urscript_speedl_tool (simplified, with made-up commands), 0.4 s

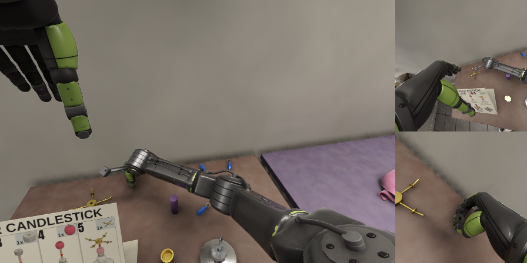R -266 608 505, -13 99 -5, -46 -1 89, 22, tips 15 26 124, 24 63 125, 6 64 125, -10 40 66, -21 39 60. L -156 111 212, 0 100 0, 59 0 -81, 96, tips 15 12 123, 21 -106 124, 4 -106 125, -13 -107 122, -28 -104 102. Base. Camera 624, 0 58 82, 100 0 0

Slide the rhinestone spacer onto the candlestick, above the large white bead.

right: speedl(in_tool([0.001, 0.000, -0.005, 0.00, 0.00, 0.00]), a=5)
right: rq_move(245)
right: set_thumb([0.005, 0.044, -0.013])
right: set_index([-0.001, -0.019, -0.006])
right: set_middle([-0.002, -0.019, -0.007])
right: set_ring([0.000, 0.000, -0.013])
right: set_little([0.002, 0.000, -0.010])
left: speedl(in_tool([0.000, 0.000, 0.000, 0.00, 0.00, 0.00]), a=5)
left: rq_move(0)
left: set_thumb([0.000, 0.000, 0.000])
left: set_index([0.000, 0.000, 0.000])
left: set_middle([0.000, 0.000, 0.000])
left: set_ring([0.000, 0.000, 0.000])
left: set_little([0.000, 0.000, 0.000])
set_base([0.000, 0.000, 0.000])
